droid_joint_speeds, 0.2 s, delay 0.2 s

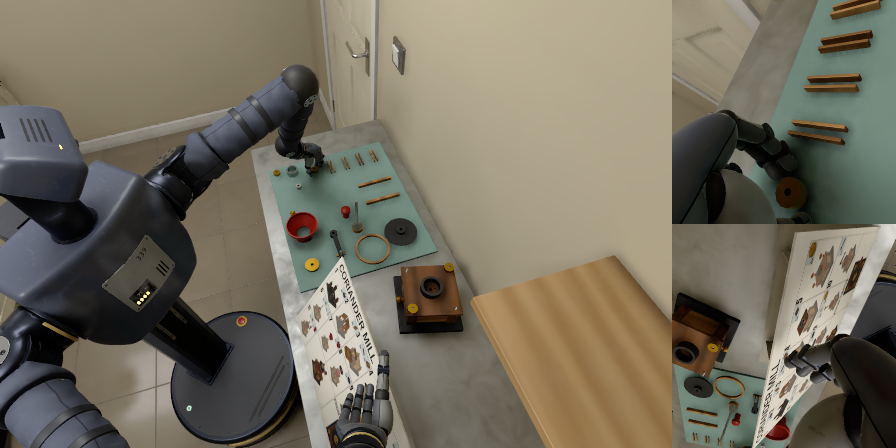R joints 89 14 -61 49 -72 97 -62, 624 8 374, -24 94 -24, 1 -25 -97, 96, tips 15 -12 123, 21 106 124, 4 106 125, -13 107 122, -28 104 102. L joints -60 126 -53 111 163 38 45, 133 665 27, 0 -1 -100, -7 -100 1, 36, tips 15 -21 125, 23 -72 125, 6 -72 125, -10 -40 66, -21 -40 59. Torso joints 761. Base. Camera 660 -136 1019, -29 50 -82, 91 41 -7

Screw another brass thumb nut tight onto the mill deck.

[0.00, 0.01, 0.00, 0.02, 0.00, 0.00, 0.01, 0.00, 0.000, 0.000, 0.000, 0.000, 0.000, 0.000, 0.000, 0.000, 0.000, 0.000, 0.000, 0.000, 0.000, 0.000, 0.000, 0.01, -0.01, -0.01, 0.00, -0.01, 0.00, 0.00, 0.74, 0.000, -0.013, 0.000, 0.000, 0.011, 0.000, 0.000, 0.011, 0.000, 0.000, 0.000, 0.000, 0.000, 0.000, 0.000, 0.000, 0.000, 0.000, 0.00]
